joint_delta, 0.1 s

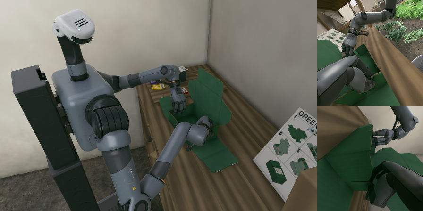R joints -10 29 -10 129 40 -45 -62, 543 -208 886, 74 -9 -67, 31 93 22, 0, tips 17 36 107, 24 50 109, 6 45 63, -14 43 57. L joints 38 31 -34 103 81 -88 -38, 491 24 888, -12 2 -99, 13 99 0, 0, tips 17 -38 123, 24 -52 125, 6 -54 124, -13 -56 121. Torso joints 636. Base. Camera -70 -776 1613, 41 71 -57, 84 -53 -6

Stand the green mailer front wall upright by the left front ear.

R471505481487488603417500t509520489i499481485m500500500r500500500 L498499496495496503496501t502486496i499509497m500502500r500501500 B500500500
